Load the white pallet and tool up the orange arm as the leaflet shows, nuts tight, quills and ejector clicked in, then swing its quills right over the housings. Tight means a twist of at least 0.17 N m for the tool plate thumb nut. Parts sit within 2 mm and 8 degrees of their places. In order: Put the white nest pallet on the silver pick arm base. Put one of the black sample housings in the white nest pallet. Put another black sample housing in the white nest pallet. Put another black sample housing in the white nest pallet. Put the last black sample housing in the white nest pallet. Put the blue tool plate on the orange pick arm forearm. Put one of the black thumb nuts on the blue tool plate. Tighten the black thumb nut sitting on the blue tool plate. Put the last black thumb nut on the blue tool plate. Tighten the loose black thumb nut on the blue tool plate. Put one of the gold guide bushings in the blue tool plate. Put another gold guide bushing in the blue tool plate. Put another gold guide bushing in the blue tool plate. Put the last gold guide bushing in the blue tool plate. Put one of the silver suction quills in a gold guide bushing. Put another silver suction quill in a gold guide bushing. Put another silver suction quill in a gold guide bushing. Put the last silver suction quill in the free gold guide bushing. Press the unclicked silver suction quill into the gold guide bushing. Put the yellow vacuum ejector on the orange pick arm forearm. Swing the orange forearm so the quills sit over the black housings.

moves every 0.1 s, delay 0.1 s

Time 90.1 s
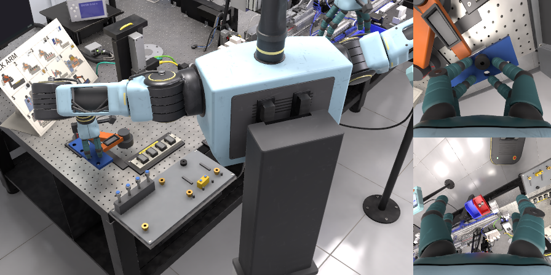C542 R602672554500600500405500470112t519434631i519566631m481566631r481434631e653628498 L408767533500600500529500404032t519524631i519476631m481480630r481520630e412669470

L507499498500471500500
L509500498500452500500
L511500499501439500500e500499501
L510500499501430500500e500498501
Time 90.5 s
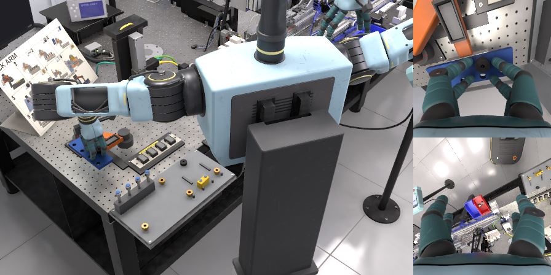C542 R602672554500600500405500470112t519434631i519566631m481566631r481434631e653628498 L410767533500600499560500420031t519523631i519477631m481477631r481522631e412669470

L508499499501426500500
L506499499500425500500
L505499499500425500500
L504499500500425500500
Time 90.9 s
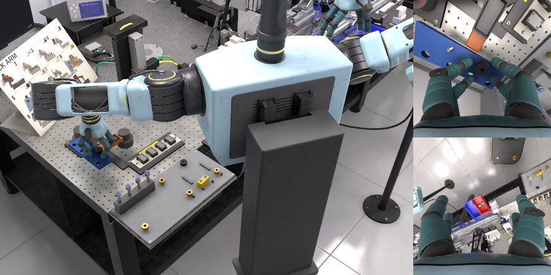C542 R602672554500600500405500470112t519434631i519566631m481566631r481434631e653627498 L412767533500600500599500489031t519523631i519477631m481477631r481523631e412668470

L504500500500425500500
L504500501500424500500
L504500502500424500500e501501503
L503499502500424500500e500499504
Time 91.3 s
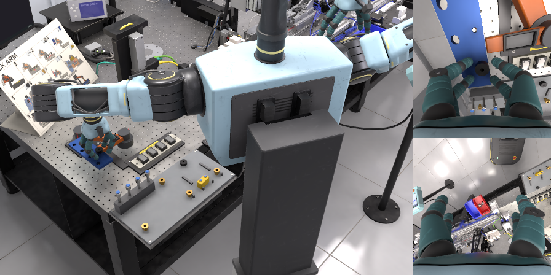C542 R602672554500600500405500470112t519434631i519566631m481566631r481434631e653628498 L413767533500600500574500567030t519523631i519477631m481477631r481523631e412669470

L502499503500425501500
L501499503500425501500
L501499503500425500500
L500500503500424500500
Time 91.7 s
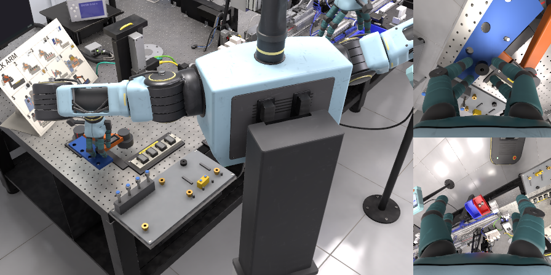C542 R602672554500600500405500470112t519434631i519566631m481566631r481434631e653628498 L414767534500600500499500600030t519523631i519477631m481477631r481523631e412669471

L499500503500424500500
L498500503500425500500e501500505
L497499502500425500500
L497499501500425500500
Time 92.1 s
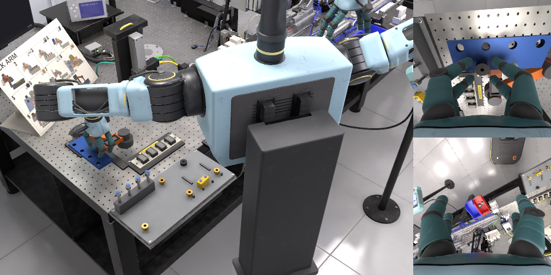C542 R602672554500600500405500470112t519434631i519566631m481566631r481434631e653628498 L413768535500600500424500565030t519523631i519477631m481477631r481523631e412670471

L496499500500424501500
L496500499500424501500
L495500499500425500500
L494500499500425500500
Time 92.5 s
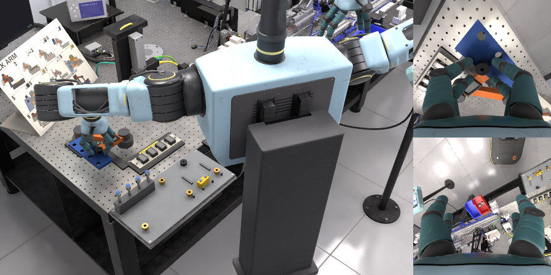C542 R602672554500600500405500470112t519434631i519566631m481566631r481434631e653628498 L412767536500600500401500486030t519523631i519477631m481477631r481523631e412671472

L492499500500426500500e501501502
L491499500500434500500e501500503
L491499500500445500500t500494500i500505500m500506500r500494500e501500502
L493500499500464500500t500488500i500511500m500512500r500488500e500500501
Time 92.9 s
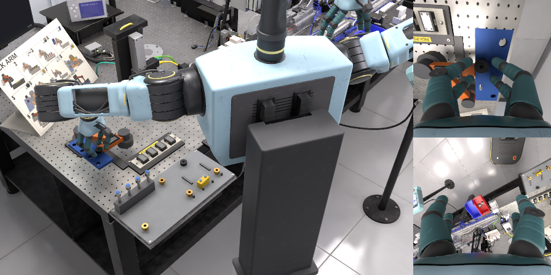C542 R602672554500600500405500470112t519434631i519566631m481566631r481434631e653627498 L409767536500600499440500420030t519523631i519477631m481477631r481523631e412671472

Li500511500
Lt500497499i500504499m500505499r500496499
Lt500494496i500509496m500507496r500494496
Lt500490495i500516493m500511494r500490494
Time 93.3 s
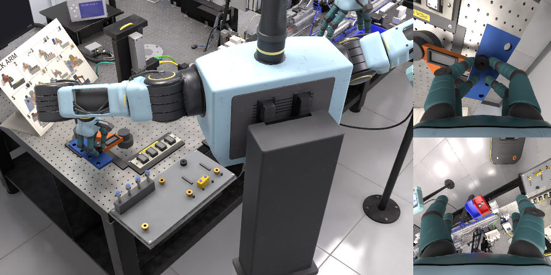C542 R602672554500600500405500470112t519434631i519566631m481566631r481434631e653628498 L408767536500600499461500408019t519517632i519482632m481487631r481513631e412671472

L500499500500502500500
L501499502501514500500t500488496i500517494m500508497r500492497
L502499504501529500500
L505499505500548500500
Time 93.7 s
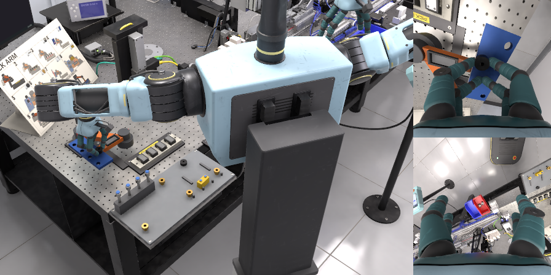C542 R602672554500600500405500470112t519434631i519566631m481566631r481434631e653628498 L408768536500600500454500411018t519517631i519483631m481494627r481507627e412671472

L507499506500562500500
L510499506500571500500
L511499505500574500500e501498507
L512499502500575500500
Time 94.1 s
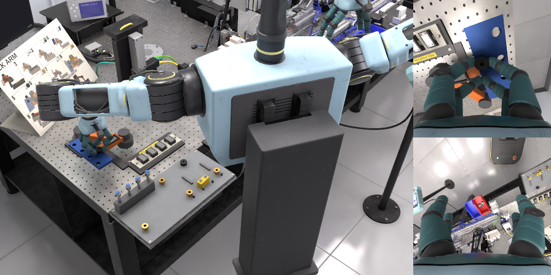C542 R602672554500600500405500470112t519434631i519566631m481566631r481434631e653628498 L410768538500600500409500460018t519516631i519483631m481494628r481506627e413672474

L513499500500575500500
L513499497500575500500
L512499495500575500500
L510499492500576500500
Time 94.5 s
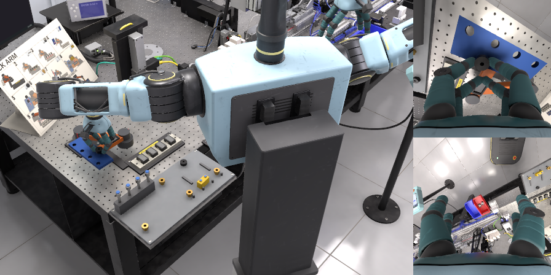C542 R601672554500600500405500470112t519434631i519566631m481566631r481434631e653628498 L414768538500600500409500541018t519516631i519483631m481494628r481506627e413671474

L509499490500576500500
L507499489500576500500e498495494
L505499488500575500500
L502499487500575499500
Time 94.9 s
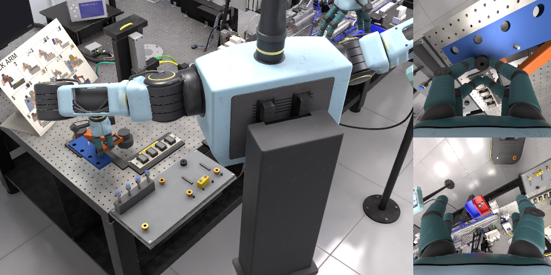C542 R602672554500600500405500470112t519434631i519566631m481566631r481434631e653628498 L416768536499600500471500596018t519516631i519483631m481494628r481506627e412670472

L500499487500575499500
L497499488500576500500
L495499488500576500500
L493499490500576500500
